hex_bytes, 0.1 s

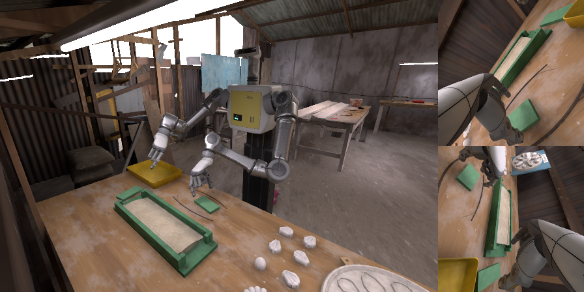R -330 402 899, -51 85 -13, 25 0 -97, 52, tips 11 3 134, 16 96 136, 6 47 80, -10 43 71. L -80 493 797, 18 96 -21, 71 2 70, 54, tips 11 -3 134, 16 -99 136, 6 -47 81, -11 -43 72. Base. Camera 1382, 0 33 94, 100 0 0

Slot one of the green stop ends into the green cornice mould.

8008008008008008009C48078297FC8007DC7FD8008008008008008008027FA82F800800800A6C8137197FE80D8DD7FD8008007E68008007E6800800800
